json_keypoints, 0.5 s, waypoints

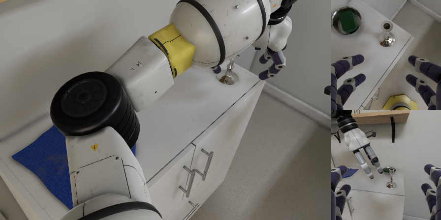R 709 -313 252, 72 69 -7, 70 -72 0, 202, tips 29 -117 235, 29 116 235, -29 116 235, -29 -116 235. L 833 -66 179, 35 -13 -93, -37 -93 -1, 118, tips 29 72 235, 29 -71 235, -29 -71 234, -29 71 234. Camera 190 389 728, 65 -23 -72, -25 -96 7
{"right": {"points": [622.7, -395.8, 260.1, 631.7, -232.9, 251.9, 785.9, -392.2, 251.9], "thumb": [29.5, -116.6, 234.6], "index": [29.5, 116.4, 234.7], "middle": [-29.5, 116.4, 234.7], "ring": [-29.5, -116.4, 234.7]}, "left": {"points": [791.5, -50.7, 290.6, 808.0, -130.3, 178.8, 858.3, -2.4, 179.7], "thumb": [29.4, 71.6, 234.6], "index": [29.5, -71.5, 234.5], "middle": [-29.5, -71.1, 234.4], "ring": [-29.5, 71.3, 234.5]}}

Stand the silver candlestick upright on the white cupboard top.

{"right": {"points": [623.0, -395.5, 260.2, 632.1, -232.6, 251.9, 786.1, -392.1, 251.8]}, "left": {"points": [788.6, -49.6, 294.6, 801.9, -129.5, 181.8, 853.2, 0.2, 182.3], "thumb": [29.4, 72.5, 234.6], "index": [29.5, -72.7, 234.5], "middle": [-29.5, -72.4, 234.4], "ring": [-29.5, 72.6, 234.4]}}
